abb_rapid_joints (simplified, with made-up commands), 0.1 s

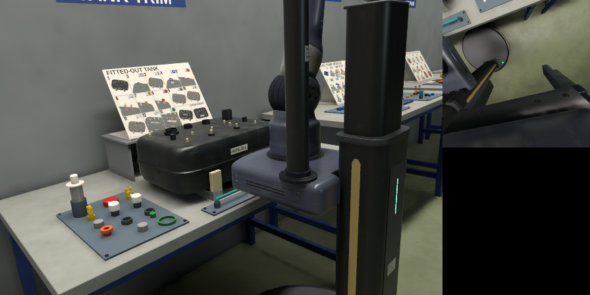R joints 102 18 84 0 78 -102, -23 -398 355, 0 0 -100, 0 -100 0, 110. Torso joints 495. Base. Camera -521 791 447, 73 -64 -26, -67 -74 -7
MoveAbsJ [101.7,18.1,84.2,0.0,77.7,-101.7], v10, fine, tool0;
g_MoveTo 110.0;
Set_torso [494.9];
Set_base [0.0,0.0,0.0];

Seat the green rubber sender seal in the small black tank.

MoveAbsJ [101.0,17.9,84.5,0.0,77.6,-101.0], v30, fine, tool0;
Set_base [0.1,-0.2,0.0];
